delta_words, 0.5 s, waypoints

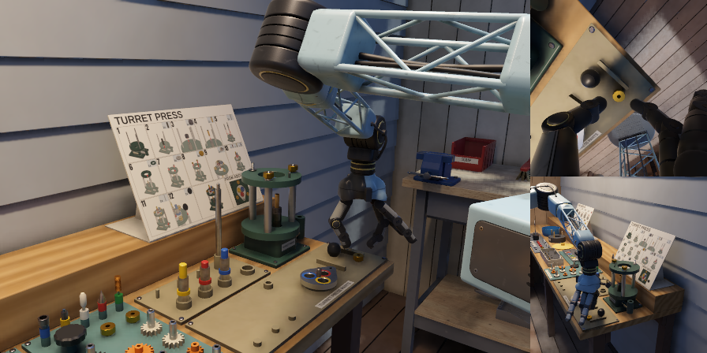R 245 431 1098, 2 100 0, 100 -2 6, 39, tips 0 -32 176, 30 122 159, 0 30 178, -30 124 157. Camera 488, 0 24 97, 100 -2 0

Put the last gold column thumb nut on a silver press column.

R right 1 down 35 near 1 open 1t500500500i500504496m500500500r500499500
